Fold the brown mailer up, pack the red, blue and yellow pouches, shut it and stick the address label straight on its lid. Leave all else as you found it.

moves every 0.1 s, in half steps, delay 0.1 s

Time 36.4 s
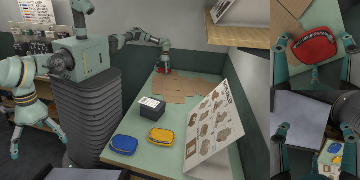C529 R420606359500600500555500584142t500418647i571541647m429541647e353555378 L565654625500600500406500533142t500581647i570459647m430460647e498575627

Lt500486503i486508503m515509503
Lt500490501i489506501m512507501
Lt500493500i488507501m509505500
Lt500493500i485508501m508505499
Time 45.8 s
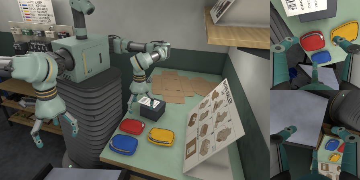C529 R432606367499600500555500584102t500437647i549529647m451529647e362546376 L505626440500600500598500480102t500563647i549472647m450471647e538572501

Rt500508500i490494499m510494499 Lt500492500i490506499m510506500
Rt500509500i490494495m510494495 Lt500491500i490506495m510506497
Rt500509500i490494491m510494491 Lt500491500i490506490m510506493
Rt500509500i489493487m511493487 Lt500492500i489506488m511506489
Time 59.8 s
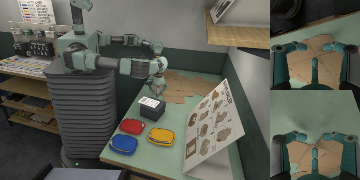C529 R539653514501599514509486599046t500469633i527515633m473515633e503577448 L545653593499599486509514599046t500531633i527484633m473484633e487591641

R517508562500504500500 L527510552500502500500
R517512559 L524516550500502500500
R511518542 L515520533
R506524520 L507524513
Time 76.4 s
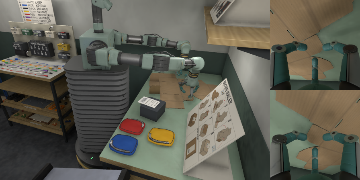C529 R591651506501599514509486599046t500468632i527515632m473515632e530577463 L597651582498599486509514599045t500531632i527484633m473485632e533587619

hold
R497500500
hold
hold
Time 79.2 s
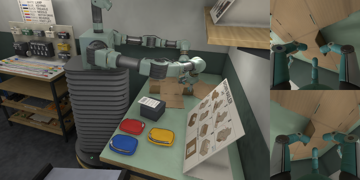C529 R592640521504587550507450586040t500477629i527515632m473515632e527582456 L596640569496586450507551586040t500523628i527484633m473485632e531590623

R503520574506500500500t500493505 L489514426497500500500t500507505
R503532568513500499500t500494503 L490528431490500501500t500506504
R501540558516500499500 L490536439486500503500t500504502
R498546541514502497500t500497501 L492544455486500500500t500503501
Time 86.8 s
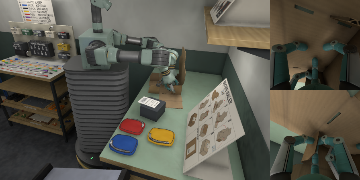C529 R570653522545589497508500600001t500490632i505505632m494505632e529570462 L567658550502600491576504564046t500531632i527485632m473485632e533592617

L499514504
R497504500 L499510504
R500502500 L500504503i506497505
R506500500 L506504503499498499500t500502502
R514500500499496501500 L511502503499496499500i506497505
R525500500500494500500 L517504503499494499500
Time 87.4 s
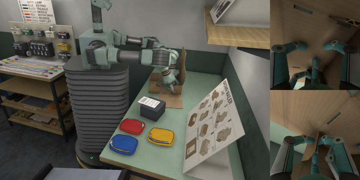C529 R570653522544590497508500600001t500490632i505505632m494505632e529570462 L568658550502600491576504565048t500533634i528484633m473485632e533592617

R531502500500492500500 L520506503499492499500t500498499i499501500m502501499
R533504499500494500500 L521506502501492499500t500495498i494504498m505503498
R533504499500494500500 L521506502501492499500t500493497i491506496m508504497
R531504497500492500500 L523504500500492500500t500495497i493505496
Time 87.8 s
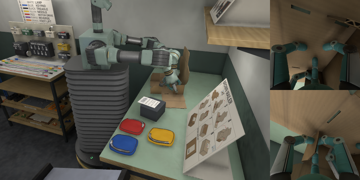C529 R575653523544590499504500600001t500490632i505505632m494505632e529571462 L571658550503600492573504568041t500530633i525485632m476486631e533592615

R530502499 L520500500499494499500t500498499i497502498m502501499
L511498500499496499500t500504502i505497502m494497503
R510500499500498500500 Lt500505502i507496503m493496503
L501498501t500506502m494497502
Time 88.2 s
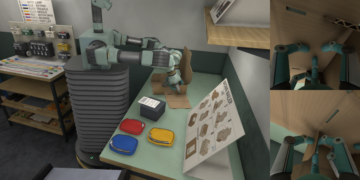C529 R579653523544590500501499600001t500490632i505505632m494505632e530572462 L575659550503600491571504570037t500528631i523487631m477487631e533592614

Lt500505503
Li503498502
Rt500504498i496496497m505496497 Lt500503502i503498502
Rt500501499i499499499m502499499 L499506501i503498502
Rt500499500i501500500m499500500 L499510501
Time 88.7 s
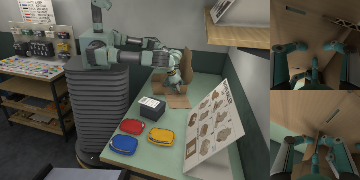C529 R579652523544590501500499600001t500490632i505505632m494505632e529572462 L575658550504600491571503570045t500531633i526485632m473485632e533592613

R501504499t500498500i502501500m498501500 L497514500
Rt500496500i503502500m497502500 L497516500
Rt500496500i504502500m497502500 Li503498503
Rt500488501i511506500m489506500
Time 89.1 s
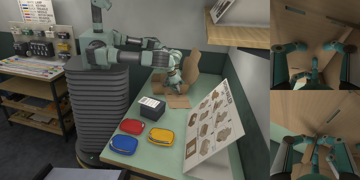C529 R579653522544590501500499600006t500487632i508506632m492506632e530572462 L575658550504600491571503571046t500531632i526485631m473485632e533592613

Rt500482501i518509500m483509500
R500496500t500486501i515507501m485508500
R496490501 Li504498504
R490478501 Li504498505
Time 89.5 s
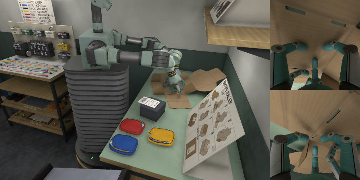C529 R579653522544590501500499600041t500470633i524514632m476515632e530572462 L575658550504600492571503571046t500531632i526485631m473485632e533592613

R477454500i502501500 Lt500502503
R467430498499500501500t500500499m499500500
R459416493500500503500
R460414480503498511500 Li504498505
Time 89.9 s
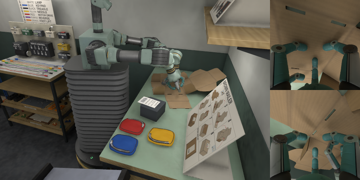C529 R576645522544590500500500600046t500469633i527515633m474516633e528565460 L575658550504600492571503571046t500531632i526485631m473485632e533592613

R471430445510496530500 Li505498505
R483450407517494551500
R496478377521494561500
R503498367522494559500 Li505497505
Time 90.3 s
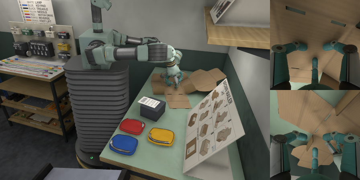C529 R570634512526596506499494600046t500469633i527516633m473516633e521561446 L575658550504600492571503571046t500531633i526485632m473485632e533592613

R503524370515496544500
R502544380508496528500
R499564400500498514500 Li506497505
R500574421 Li506497506
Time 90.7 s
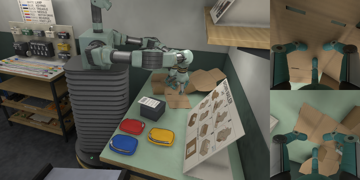C529 R570637493502599515499485599046t500469633i527516633m473516633e517565438 L575658550504600492571503571046t500531633i526485632m473485632e533592613

R500578452
R500574477
R499550493 Li506496506
Lt500501502
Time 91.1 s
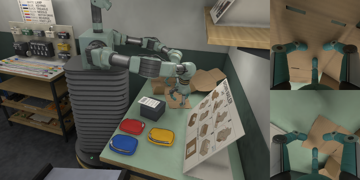C529 R570652482499599515499485599046t500469633i527516633m473516633e515574435 L575658550504600492571503571046t500531633i527485632m473485632e533592613

R499506501499500499500
hold
Li507496506
R501500501
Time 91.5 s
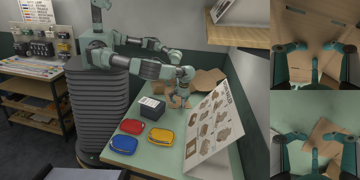C529 R570654482500599514499486599046t500469633i527516633m473516633e515574435 L575658550503600492571503571046t500531633i527485632m473485632e533591613

R507510504497504500500e513500518 Le499514496
R514522509493510501500 Li507495505
R517526514492512500500
R514522517492510500500
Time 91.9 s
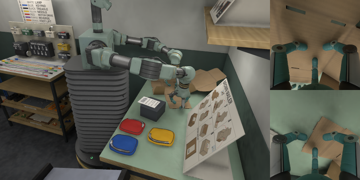C529 R572656482500599512502488599046t500469633i527516633m473516633e518574438 L575658550503600492571503571046t500531633i527485632m473485632e533591613

R507514518
R503506520 L496518501i507495506
hold
hold
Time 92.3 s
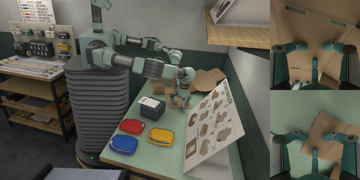C529 R573659485500600509505491599046t500469632i527515632m473516632e519575441 L575658550503600492571503571046t500531633i527485632m473485632e533591613

R497500506500500500500
hold
Rt500502500
R499500504503500500500 Lt500502502
R499494501517500500500
R499488501534500497500t500503500
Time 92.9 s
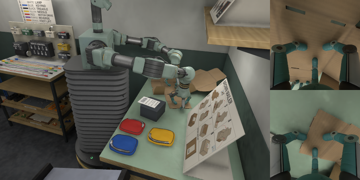C529 R573659485501600509506491599047t500468633i527515632m473516632e520575441 L575658550503600492571503571046t500531633i527485632m473485632e533591613

R497484500545500497500
R499480499551500497500 Li508494506
R499476499554500497500t500504499
R499470499554500497500t500505499
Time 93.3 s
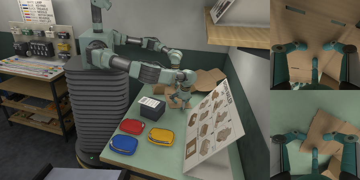C529 R573657485502595530505470595047t500467633i527515632m473516632e514580433 L575658550503600492571503571046t500531633i527485632m473485632e533591613

R497470500552500496500
R499468501551500495500t500506498
R499470501550500496500
R499470501551500497500t500507498
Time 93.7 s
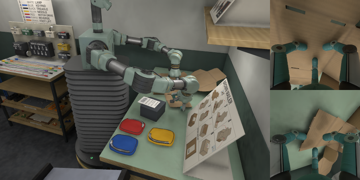C529 R573652484503582557505443582047t500467634i527515632m473516632e507586426 L575658550503600492571503571046t500531633i527485632m473485632e533591613

R499472501551500497500
R499474501551500497500
R499474501550500496500 Li507493506
R497474503550500496500t500501501
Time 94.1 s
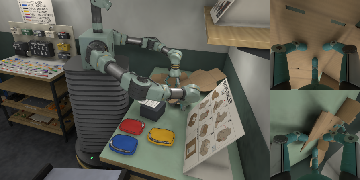C529 R573647484504563577504422563044t500472631i527515632m473516632e503593424 L575658550504600492571503571046t500531633i527485632m473485632e533591613

R497468508547500496500t500499501
R497462514541500496500t500498502
R498456521528500497500t500497502
R498454527t500497503 Lt500503501
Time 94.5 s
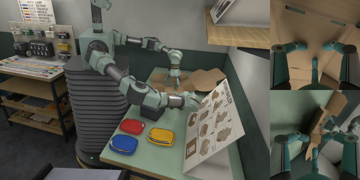C529 R573640485506538592502408538043t500473631i527515632m473516632e502600424 L575658550503600492571503571046t500531633i527485632m473485632e533591613

R497464523t500496503
Rt500496503
Rt500496502 Lt500502502
R499496507
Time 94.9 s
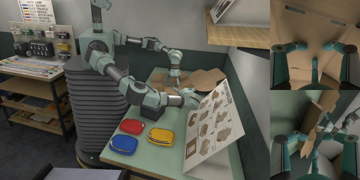C529 R573635487506535594502406535045t500471632i527515632m473516632e501599424 L575658550503600492571503570046t500531633i527485632m473485632e533591613

Rt500497502
R500496508 Li507493506
R500484517497498500500
R498470527494498500500t500498502
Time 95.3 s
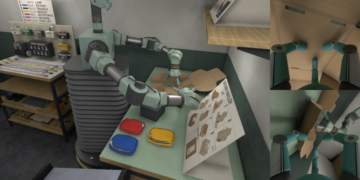C529 R573635487506535594502406535046t500469632i527515632m473516632e501598424 L575658550503600492571503571046t500531633i527485632m473485632e533591613

R498460535492500500500
R498458538490500501500 Li507492506
R498458541487500501500
R498460541486500500500t500500501
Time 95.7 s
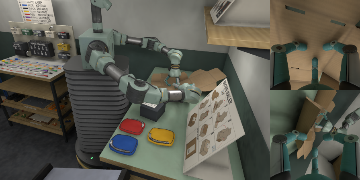C529 R573630491505539592502408539046t500468633i527515632m473516632e502595423 L575658550503600492571503571046t500531633i527485632m473485632e533591613

R498462544483500500500
R500466545482500501500
R500470548479500501500
R498474549476500501500
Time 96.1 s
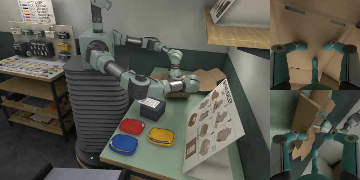C529 R573624498505548588503412548047t500468634i527515632m473516632e504589423 L575658550503600492571503570046t500531633i527484632m473485632e533591613

R498476552475500500500t500501500
R498478552473500501500 Lt500502501
R500480557473500501500
R500482559473500501500
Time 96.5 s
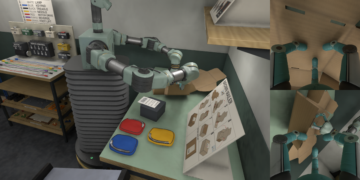C529 R573620506505560580503420560046t500469634i527515632m473516632e508582426 L575658550503600492571503570046t500531633i527484632m473485632e533591613

R500484562473500501500
R498486561476500501500
R498490544483500500500
R498494524492500500500
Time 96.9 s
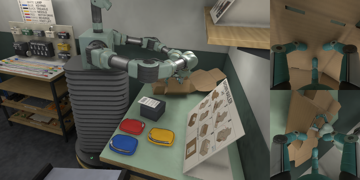C529 R573618516504572569504430572046t500469634i527515632m473516632e514574433 L575658550503600492571504570046t500531633i527484632m473485632e533591613

Lt500501501
R499498501
hold
R499500496t500503500i497498500m503498500
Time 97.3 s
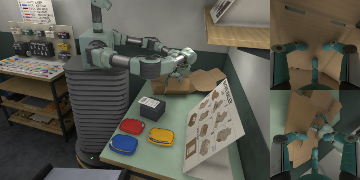C529 R573618518504574567504433574046t500469634i527515632m473516632e516572435 L575658550503600492571504570046t500531633i527484632m473485632e533591613

R499510470t500503499i496498500m504498500
R500524441t500504499i496498500m504498500
R500534418t500504498i498499499m502498499
R499542411t500508497i492495496m507495496 Li508493506
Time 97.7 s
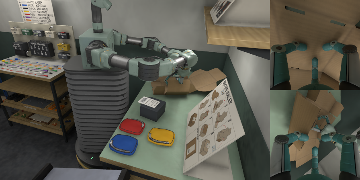C529 R573621510504574567504433574037t500474632i523513632m477513632e512574431 L575658550503600492571504570046t500531633i527484632m473485632e533591613

R500550415t500511495i488493492m512493492
R500556418t500508497i489493494m511494494
R500554421499500501500t500493504i506503504m495503504
R497540424494500500500t500488506 Lt500501502i508493507
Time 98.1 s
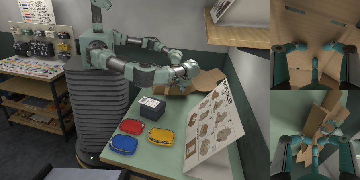C529 R573629497504574567504433574014t500484627i512507626m487507626e509578427 L575658550503600492571504570046t500531633i527484632m473485632e533591613

R485506442483498500500t500487506
R466472472470494501500
R446442517458492500500t500501500e500416503 Lt500501501
R429436559449492497500e515406521
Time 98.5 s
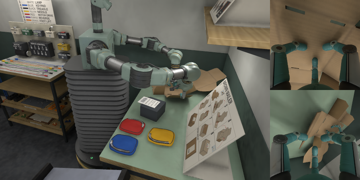C529 R570630488502581559503441581038t500470634i522513633m478512633e505577423 L575658550503600492571503571046t500531633i527484633m473485632e533591613

R413454589445496490500e521408533
R401480601442500481500t500502499
R393502606444504474500
R395512607446506471500
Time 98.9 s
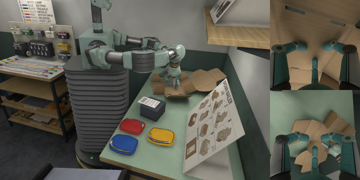C529 R555624501508595530498471596036t500474633i523513633m478512633e507561427 L575658550503600492571504571046t500531633i527484633m473485632e533591613

R410528603455506474500
R433544592463504480500
R464560572476504487500 Li508493506
R491566551
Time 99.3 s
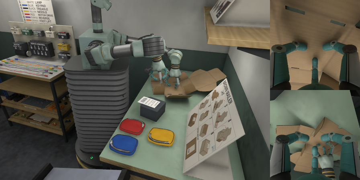C529 R541631518523597502498499600035t500474633i523513633m478513633e522551451 L575658550503600492571504570046t500531633i527484633m473485632e533592613

R503550528
hold
hold
hold
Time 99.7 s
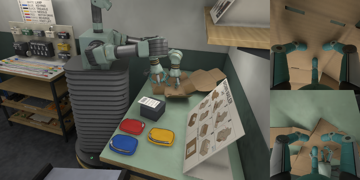C529 R541637522524597500499500600035t500474633i523513633m478513633e525555456 L575658550503600492571504570046t500530633i527484632m473485632e533591613

Li508494506
hold
hold
R500500500
R501500501
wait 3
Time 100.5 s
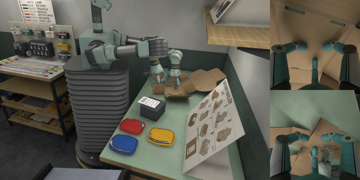C529 R541637522524597500499500600035t500474633i523513633m478513633e525556456 L575658550503600492571504570046t500530633i527484632m473485632e533591613

R503518500
R508536500
R511552500e510558496
R514552500
